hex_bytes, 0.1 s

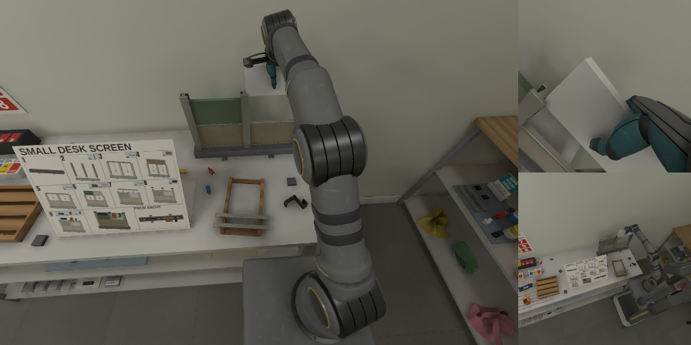R 46 384 625, 11 99 2, -5 -1 100, 8, tips 13 28 104, 19 49 106, 3 50 105. Base. Camera 694, 0 81 59, 100 0 0

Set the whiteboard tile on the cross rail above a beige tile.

8067FF86680E80E7FEFFF800800800800800800800800800800800800
